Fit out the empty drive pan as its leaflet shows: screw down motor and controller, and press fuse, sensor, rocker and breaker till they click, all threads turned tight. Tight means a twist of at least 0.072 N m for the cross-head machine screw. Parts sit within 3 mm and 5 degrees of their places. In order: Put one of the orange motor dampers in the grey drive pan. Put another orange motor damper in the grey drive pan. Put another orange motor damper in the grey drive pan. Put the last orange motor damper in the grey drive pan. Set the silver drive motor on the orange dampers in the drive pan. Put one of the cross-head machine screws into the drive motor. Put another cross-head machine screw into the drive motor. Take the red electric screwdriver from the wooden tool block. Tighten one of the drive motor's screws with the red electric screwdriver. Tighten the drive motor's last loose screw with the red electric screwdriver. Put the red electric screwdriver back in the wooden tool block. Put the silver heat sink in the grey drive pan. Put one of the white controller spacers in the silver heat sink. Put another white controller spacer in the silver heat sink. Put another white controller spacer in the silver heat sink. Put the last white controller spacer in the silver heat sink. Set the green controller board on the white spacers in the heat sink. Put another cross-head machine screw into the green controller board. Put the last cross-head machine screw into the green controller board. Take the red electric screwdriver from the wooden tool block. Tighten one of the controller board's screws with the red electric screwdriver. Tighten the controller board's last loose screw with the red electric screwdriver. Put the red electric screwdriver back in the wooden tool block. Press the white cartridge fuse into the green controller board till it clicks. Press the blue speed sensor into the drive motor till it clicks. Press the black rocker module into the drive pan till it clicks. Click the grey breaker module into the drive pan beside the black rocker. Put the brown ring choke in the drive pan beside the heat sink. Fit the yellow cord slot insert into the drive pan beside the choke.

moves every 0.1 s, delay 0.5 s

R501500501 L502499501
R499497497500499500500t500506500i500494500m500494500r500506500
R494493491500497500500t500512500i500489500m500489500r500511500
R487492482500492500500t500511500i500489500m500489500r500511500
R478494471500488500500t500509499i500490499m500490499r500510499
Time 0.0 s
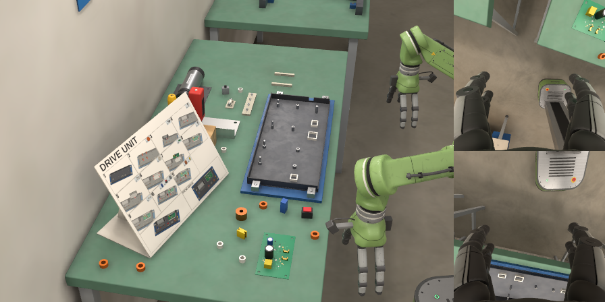C538 R637777664500600500508500400126t518426647i518574647m482574647r482426647e707741642 L572757482500600500491500600126t518574647i518426647m482426647r482574647e643695513

R473499463500486500500t500506500i500489500m500489500r500511500
R471505460499485501500t500505500i500489500m500489500r500511500
R472510462499485501500t500505500i500488500m500488500r500512500
R476512468499487501500t500507500i500489500m500489500r500511500
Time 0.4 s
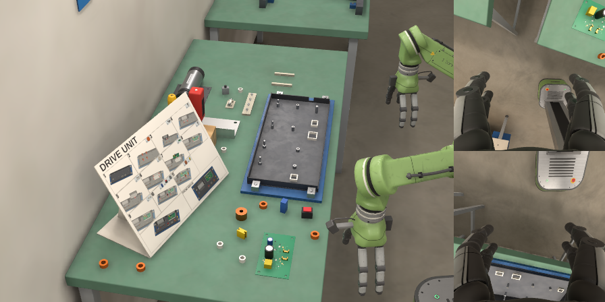C538 R634775659500600500514500401111t518437647i518563647m482563647r482437647e705739643 L572757482500600500491500600126t518574647i518426647m482426647r482574647e643695513

R483512476499491501500t500508500i500489500m500489500r500511500
R490510485499494501500t500508500i500488500m500488500r500512500
R496506493t500509500i500488500m500488500r500512500
Rt500509500i500488500m500488500r500512500
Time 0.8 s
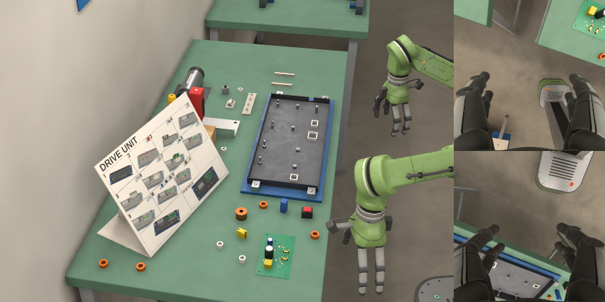C538 R622777643501600501536501407090t518444647i518550647m482550647r482450647e695740642 L572757482500600500491500600126t518574647i518426647m482426647r482574647e643695513

Rt500509500i500488500m500488500r500512500
Rt500511500i500495500m500495500r500505500
Rt500512500i500494500m500494500r500506500 L501499501
Rt500512500i500496500m500496500r500504500
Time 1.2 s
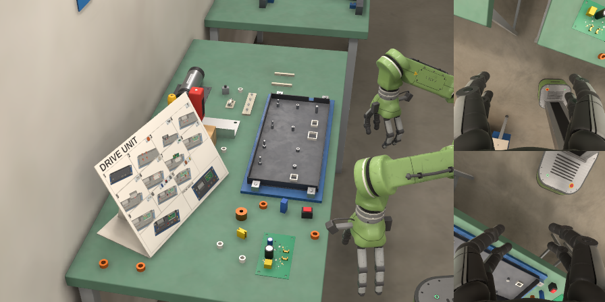C538 R616782635500600500545500411066t518455647i518536647m482536647r482464647e690743641 L572757481500600500491500600126t518574647i518426647m482426647r482574647e643695513

Rt500504499i500491498m500491498r500509498
R502499502t500515495i500475491m500475491r500525491
Rt500502500i500499500m500499500r500501500
Rt500510498i500491497m500491497r500509497
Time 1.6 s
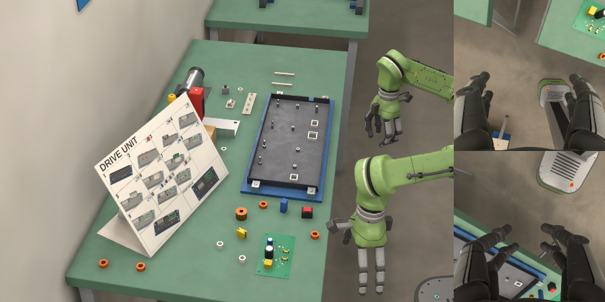C538 R616782635500600500545500410043t518468647i518527647m482527647r482473647e690743641 L572757481500600500491500600126t518574647i518426647m482426647r482574647e643695513

Rt500496502i500513504m500513504r500487504
hold
Rt500495502
B505502497
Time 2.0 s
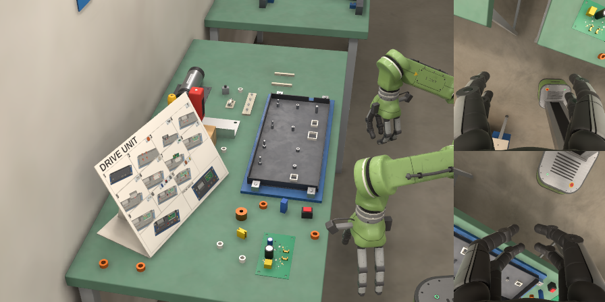C538 R616782635500600500544500410017t518480645i518513644m482513644r482487644e690743641 L572757481500600500491500600126t518574647i518426647m482426647r482574647e643695513

B512504492
B521507487
B528510483
B535513479
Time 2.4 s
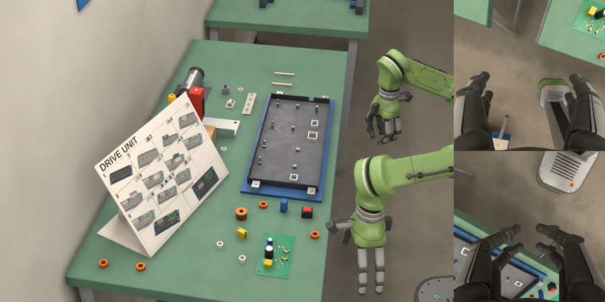C538 R616782635500600500545500410028t518477646i518521646m482521646r482479646e690743641 L572757481500600500491500600126t518574647i518426647m482426647r482574647e643695513

R498501499 B540514475
B545515471
B548516470
B551517469
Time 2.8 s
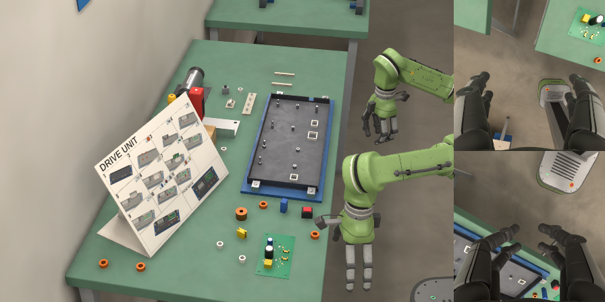C538 R611781636499600500541500409030t518477647i518523646m482523646r482477646e683743639 L561756484500600500495500600126t518574647i518426647m482426647r482574647e632695512

B551517468
B550516468
B547516470
B544515473
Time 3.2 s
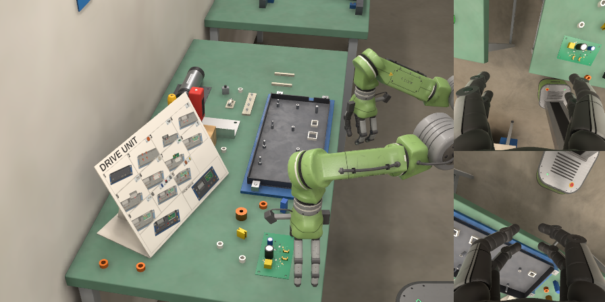C538 R595782637500600500534500406030t518477647i518523646m482523646r482477646e669743635 L533757490500600500503500600126t518574647i518426647m482426647r482574647e607695513

B539513476
R503499501 B534511479
B527510483
B519507488
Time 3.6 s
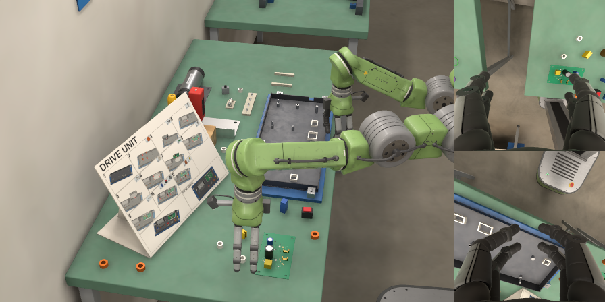C538 R578782641500600500524500403030t518477647i518523646m482523646r482477646e652743632 L502757501500600500513500599126t518574647i518426647m482426647r482574647e579695516

B510504493
hold
hold
hold
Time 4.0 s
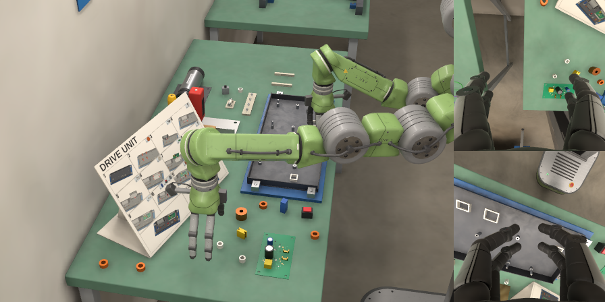C538 R566782645500600500518500402030t518477647i518523646m482523646r482477646e640743631 L480757510500600500520500598126t518574647i518426647m482426647r482574647e559695520

hold
hold
hold
hold
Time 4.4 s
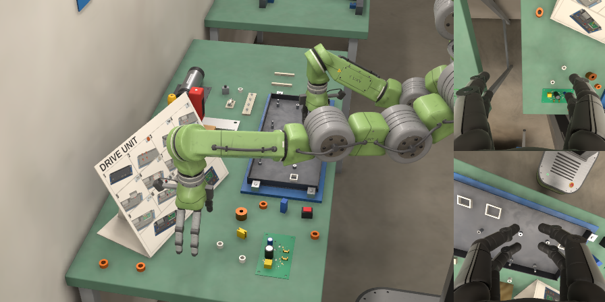C538 R565782646500600500517500401030t518477647i518523646m482523646r482477646e638743630 L479757511500600500520500598126t518574647i518426647m482426647r482574647e556695521

hold
hold
hold
R497496496
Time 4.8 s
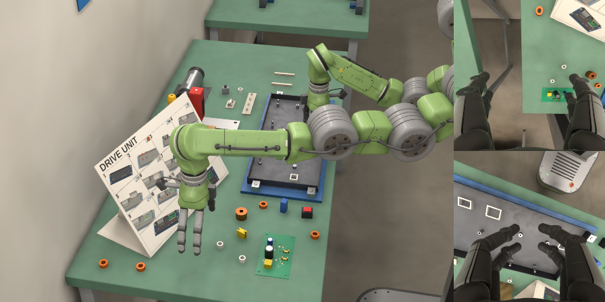C538 R565782646500600500517500401030t518477647i518523646m482523646r482477646e637743631 L479757511500600500520500598126t518574647i518426647m482426647r482574647e556695521

R491493489500500501500
R484492480
R478492472499501502500
R473495466499501503500
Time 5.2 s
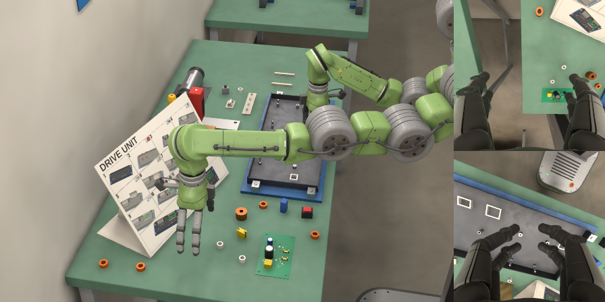C538 R566782646500600500517500401030t518477647i518523646m482523646r482477646e638743630 L479757511500600500520500598126t518574647i518426647m482426647r482574647e556695521

R472500463499501503500
R471504463499501503500
R471506463499501504500
R471508463
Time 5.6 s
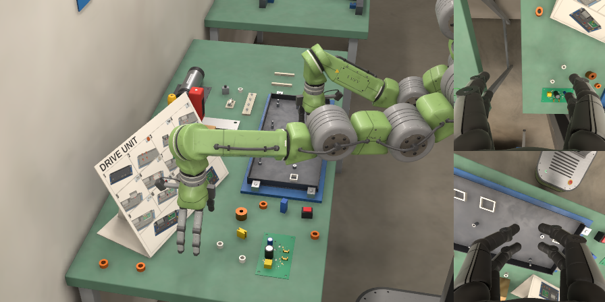C538 R557778636498600500516500401030t518477647i518523646m482523646r482477646e632742629 L479757511500600500520500598126t518574647i518426647m482426647r482574647e556695521

R471510464499500503500
R471511464499501504500
R472512464499501504500
R473514465499500504500
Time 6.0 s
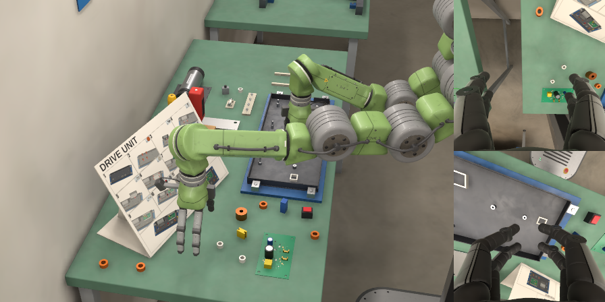C538 R545780621494600499515500401030t518477647i518523646m482523646r482477646e622744625 L479757511500600500520500598126t518574647i518426647m482426647r482574647e556695521

R474516467499500504500
R477517472499501504500
R482516477
R489513485499500503500
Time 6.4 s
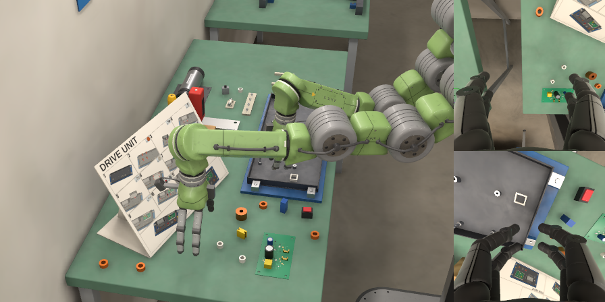C538 R532785605491600499514500401030t518477647i518523646m482523646r482477646e611743619 L479757511500600500520500598126t518574647i518426647m482426647r482574647e556695521

R494509493
R499504498
hold
hold
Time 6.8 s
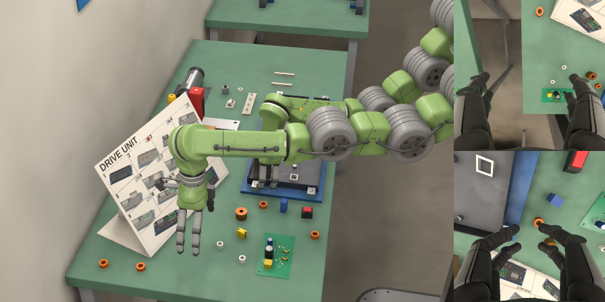C538 R521794590488599499513501401030t518477647i518523646m482523646r482477646e603740613 L479757511500600500520500598126t518574647i518426647m482426647r482574647e556695521

R501500501
hold
hold
hold
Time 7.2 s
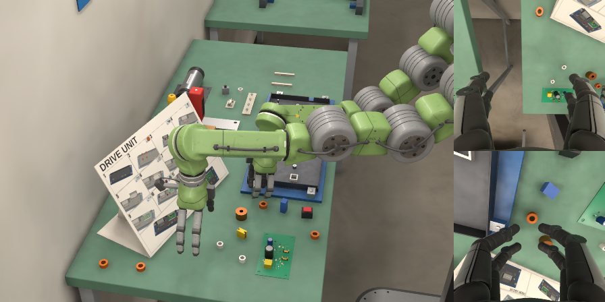C538 R519795589486599499513500401030t518477647i518523646m482523646r482477646e602739612 L479757511500600500520500598126t518574647i518426647m482426647r482574647e556695521

R501507498
R500515495
R500521496e497495498
R501523498499499500500
R501518500
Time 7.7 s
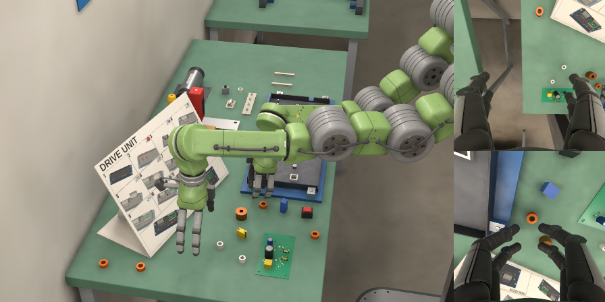C538 R519796589486599498513500401030t518477647i518523646m482523646r482477646e602739612 L479757511500600500520500598126t518574647i518426647m482426647r482574647e556695521

R502513501
R501505502
R502501501
hold
